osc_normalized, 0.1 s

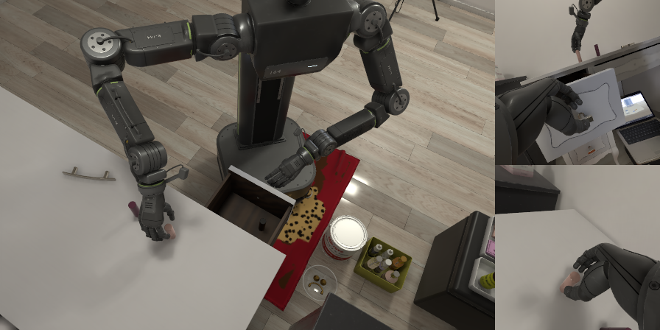R 489 -448 267, 10 22 -97, 90 -44 0, 36, tips 13 16 104, 18 63 105, 3 64 105, -10 64 102, -23 66 92. L 332 -111 114, -7 -63 -77, -61 64 -47, 28, tips 13 -19 104, 18 -60 105, 3 -60 105, -10 -60 102, -23 -62 92. Camera 828 -358 1131, -47 15 -87, 24 97 4

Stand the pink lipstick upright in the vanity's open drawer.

[-0.001, -0.001, -0.015, 0.000, 0.000, 0.000, 0.33, 0.000, 0.000, 0.000, 0.000, -0.006, 0.000, 0.000, -0.007, 0.000, 0.000, -0.007, 0.000, 0.000, -0.006, 0.000, 0.000, 0.000, 0.000, 0.000, 0.000, 0.000, 0.31, 0.000, 0.000, 0.000, 0.000, 0.000, 0.000, 0.000, 0.000, 0.000, 0.000, 0.000, 0.000, 0.000, 0.000, 0.000]
